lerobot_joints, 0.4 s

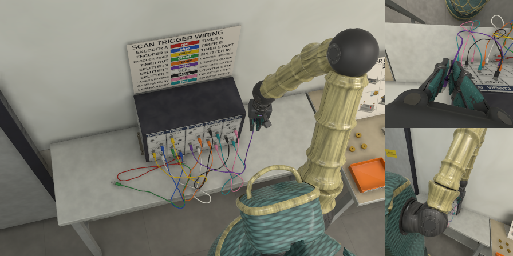R joints 163 19 -22 137 -31 -21 42, 461 -433 278, 2 -3 -100, 65 76 -1, 11. Torso joints 787. Base. Camera 11 340 1729, 36 -34 -87, -65 -76 3
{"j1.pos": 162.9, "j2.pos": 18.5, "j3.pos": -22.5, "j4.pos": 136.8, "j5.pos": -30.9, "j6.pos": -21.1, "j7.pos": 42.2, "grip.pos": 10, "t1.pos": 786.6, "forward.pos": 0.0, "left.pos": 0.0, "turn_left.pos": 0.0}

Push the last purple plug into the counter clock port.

{"j1.pos": 155.5, "j2.pos": 14.5, "j3.pos": -13.4, "j4.pos": 139.5, "j5.pos": -34.0, "j6.pos": -13.9, "j7.pos": 41.2, "grip.pos": 0, "t1.pos": 786.8, "forward.pos": 0.0, "left.pos": 0.0, "turn_left.pos": 0.0}
